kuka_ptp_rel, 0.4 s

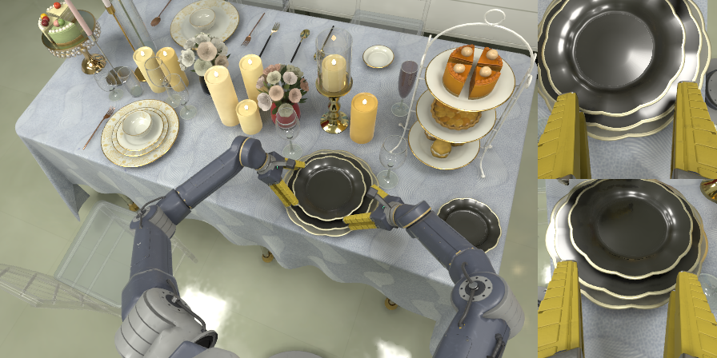R joints 83 -3 -134 59 -3 28 -103, 645 194 61, 0 74 -67, 100 -1 -1, 110. L joints 20 49 -19 89 -124 83 -76, 583 399 55, 30 -52 -80, -86 -50 0, 110. Camera 166 -79 1278, 27 41 -87, 66 -74 -14

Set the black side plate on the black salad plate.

R: PTP_REL {A1 5.11, A2 7.46, A3 -2.46, A4 9.08, A5 -0.27, A6 -3.25, A7 2.68}
L: PTP_REL {A1 5.10, A2 -4.48, A3 -5.01, A4 6.69, A5 -7.93, A6 3.91, A7 8.89}
